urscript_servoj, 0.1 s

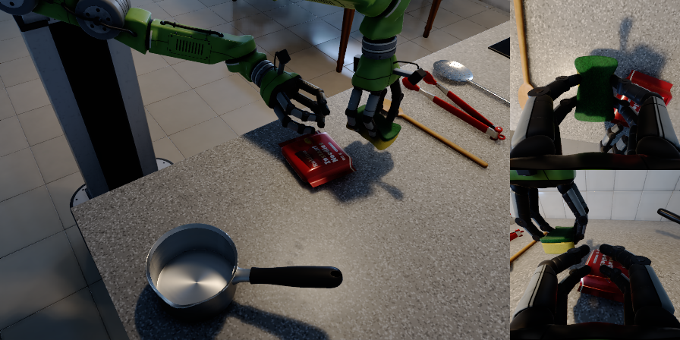R joints -55 36 23 19 78 55 -8, 643 289 70, 98 12 -17, 13 -99 2, 13, tips 18 -15 146, 18 14 147, -18 14 147, -18 -14 147. L joints 16 54 29 14 34 -105 118, 721 373 76, 18 3 -98, 18 -98 0, 36, tips 18 27 146, 18 -26 145, -18 -27 146, -18 28 146. Torso joints 730. Camera 1124 -189 601, -58 39 -72, 56 83 1
servoj([-0.9655, 0.6254, 0.4055, 0.3323, 1.3544, 0.9659, -0.1459]) # right
rq_move(228) # right
set_thumb([0.018, -0.015, 0.146]) # right
set_index([0.018, 0.014, 0.147]) # right
set_middle([-0.018, 0.014, 0.147]) # right
set_ring([-0.018, -0.014, 0.147]) # right
servoj([0.2719, 0.9498, 0.5003, 0.2485, 0.5950, -1.8325, 2.0589]) # left
rq_move(181) # left
set_thumb([0.018, 0.027, 0.146]) # left
set_index([0.018, -0.026, 0.145]) # left
set_middle([-0.018, -0.027, 0.146]) # left
set_ring([-0.018, 0.028, 0.146]) # left
set_torso([0.730])

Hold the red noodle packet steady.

servoj([-0.9627, 0.6359, 0.3954, 0.3280, 1.3551, 0.9603, -0.1415]) # right
set_middle([-0.018, 0.015, 0.147]) # right
set_ring([-0.018, -0.015, 0.147]) # right
servoj([0.2207, 0.9328, 0.5554, 0.2559, 0.6484, -1.9021, 1.9894]) # left
rq_move(207) # left
set_thumb([0.018, 0.024, 0.146]) # left
set_index([0.018, -0.023, 0.145]) # left
set_middle([-0.018, -0.023, 0.146]) # left
set_ring([-0.018, 0.024, 0.146]) # left
set_torso([0.728])
